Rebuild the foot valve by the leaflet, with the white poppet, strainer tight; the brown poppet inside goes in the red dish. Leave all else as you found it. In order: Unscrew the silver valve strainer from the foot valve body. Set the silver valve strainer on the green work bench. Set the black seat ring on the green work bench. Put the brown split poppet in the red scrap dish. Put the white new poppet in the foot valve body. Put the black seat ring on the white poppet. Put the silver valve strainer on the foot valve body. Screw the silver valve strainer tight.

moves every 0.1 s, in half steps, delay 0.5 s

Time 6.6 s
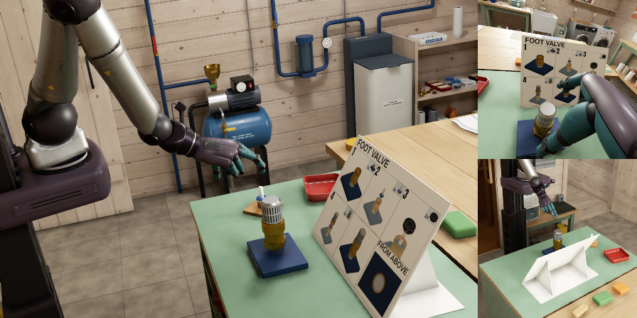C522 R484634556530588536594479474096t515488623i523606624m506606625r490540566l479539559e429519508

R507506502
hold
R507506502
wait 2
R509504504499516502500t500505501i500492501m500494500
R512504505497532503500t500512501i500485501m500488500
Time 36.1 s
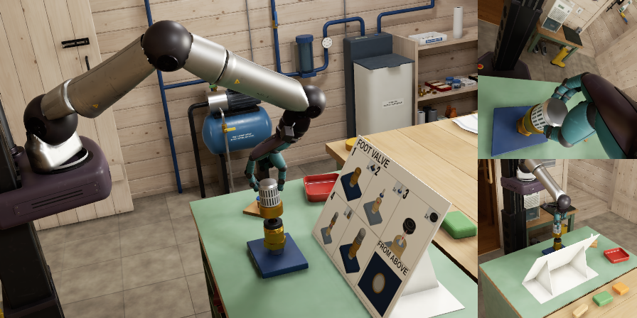C522 R501645553500600499408500540041t515518624i524574625m506574625r490542556l478542551e464550523

R485536446500636500500
R486540448500636500500
R485544452500636500500
R486546454500636500500
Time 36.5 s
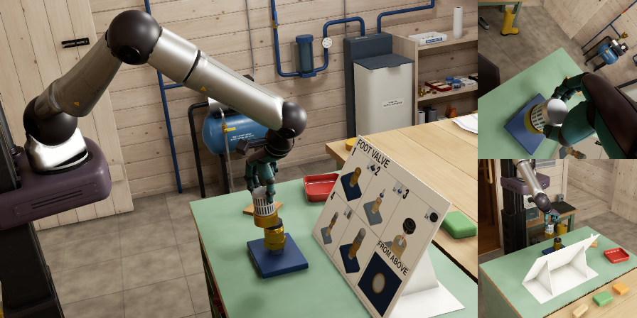C522 R497645542500600499459501591041t515518624i524574625m506574625r490543556l478542551e453541509

R487552458498634501500
R485556460498632501500
R484560463498632501500e406608374
R486560464498634501500e431632388
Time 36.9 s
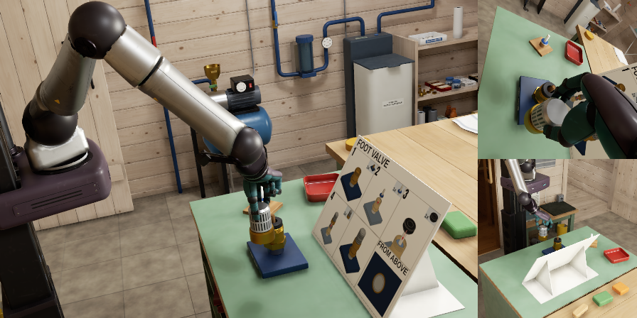C522 R494651533500600500537500593041t516518624i524574625m506574625r490543556l478542551e439534499

R494560471498630499500e468636420
R498562476498620499500e496634447
R497558482498598499500
R499548488498574499500
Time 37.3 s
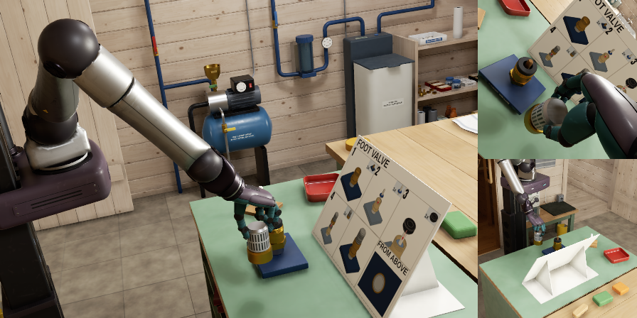C522 R492660526499600501592500539041t516518624i524574625m506574625r490543556l478542551e429538487

R500530494498544499500
hold
R502506501
hold
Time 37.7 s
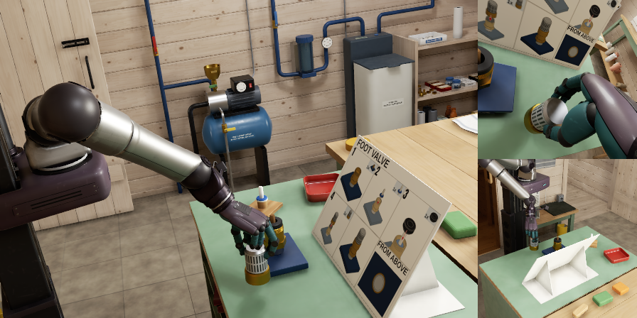C522 R490671520499600501594501467041t516518624i524574625m506574625r490543556l478542551e427562473

hold
R502516501
R502528501e475510486
R502534501e475516484
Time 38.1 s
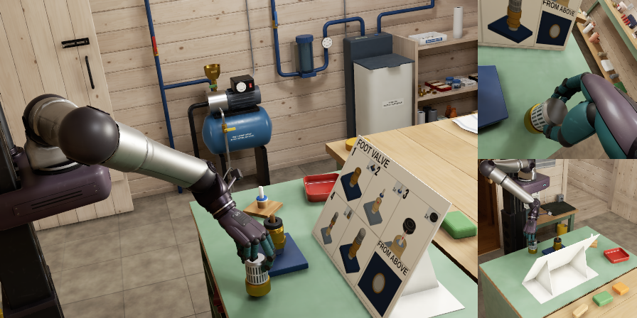C522 R489675519500600500583500444041t516518624i524574625m506574625r490543556l478542551e432573473

R504530501e473514483
R502518501
hold
hold
hold
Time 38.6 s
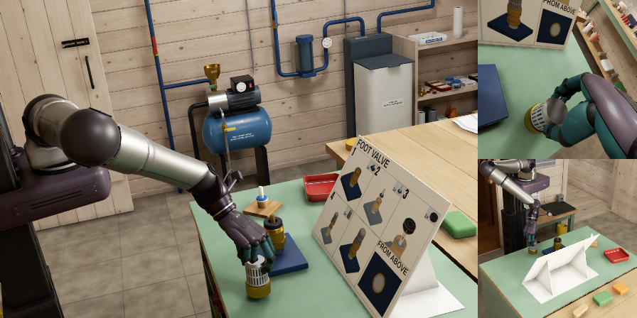C522 R489677519500600500583500444041t516518624i524574625m506574625r490543556l478542551e433575473

Rt503531491i497484496m500486495
Rt501511498i499495499m500495499
R505504503t500499500i500501500m500501500
R503500503t500497500i500503500m500503500
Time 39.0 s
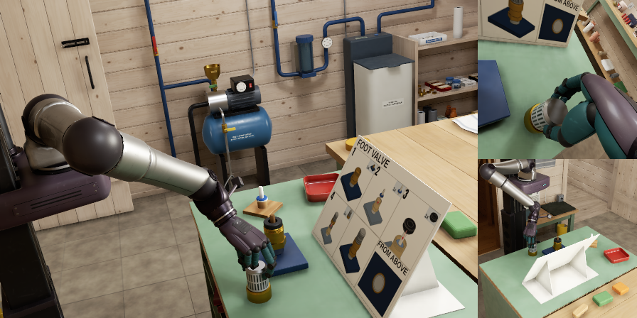C522 R489680518500600500583500444041t515518624i524574625m506574625r490543556l478542551e433578473

R503492503t500496500i500505500m500505500
R503480503t501489500i500513500m500513500r500499504l501498503
R502464501t500492500i500509500m500511500r500499503l500499503
R503456505502502499500t500496500i500505500m500506500r500498507l501498505e457450485
R505454519505502497500r500499504l500499503e459456486
R511456541511504493500t500502500m500498500e463474485
R518456568519506487500i499499500m500499500r500500502l500500502e472490487
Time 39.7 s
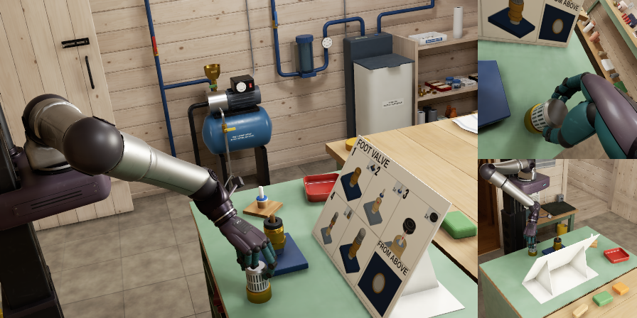C522 R489680519500600500583500444048t515514624i524577625m506577625r490543556l478542551e433578473

R525454593528508480500r500500502e475512484
R529456614534510474500r500500502e486530485
R529460623538512471500r500500502l500500502e495550491
R529470623536512472500r500500502e508560498
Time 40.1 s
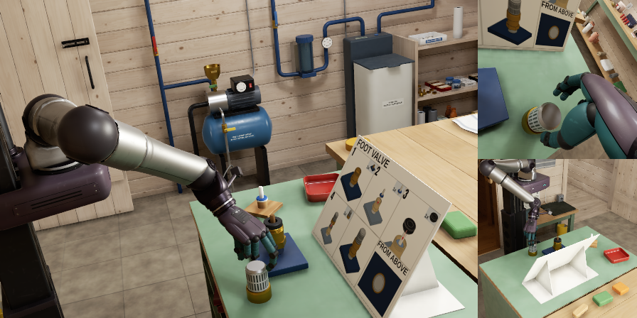C522 R489673520501600501582500443064t515507624i524586625m506587625r490541562l479540556e432572473

R528482611531510475500e514564505
R522494589522506482500l501499501e515552508
R516504566515504488500e505540503
R510506537
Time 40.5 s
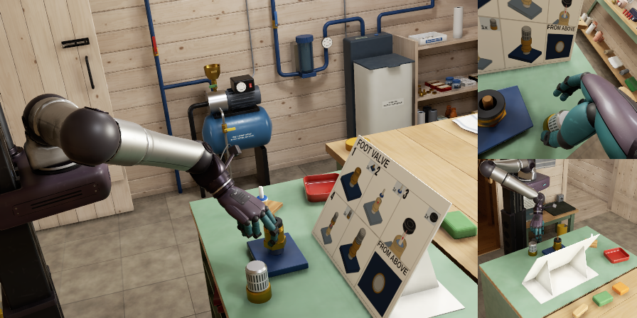C522 R493665534511598515580500440062t515508624i523585625m506586625r490541564l478540558e433575473

hold
R503504505
hold
hold
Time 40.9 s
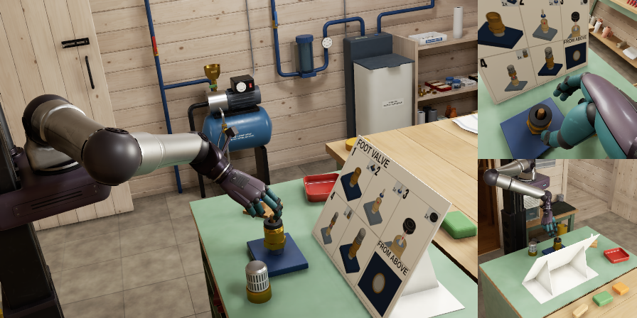C522 R498660553527591532576500435062t515508624i523585625m506586625r490541566l478539559e440586477

Ri500501500m500499500
Rt499495501i498506501m499488496
Rt499488500i495514500m499467479
Rt500483499i494517499m500462461
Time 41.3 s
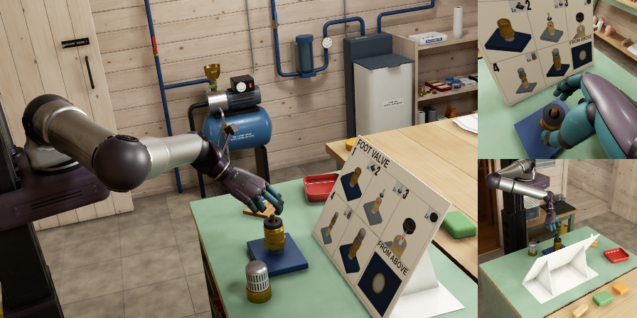C522 R499660558530589535575501434062t515508624i523585625m506586625r490541566l479539560e442590479

Rt501485498i494514498m501473457
Rm501490471
Rt500496499
Rm500500495
Rm500500498
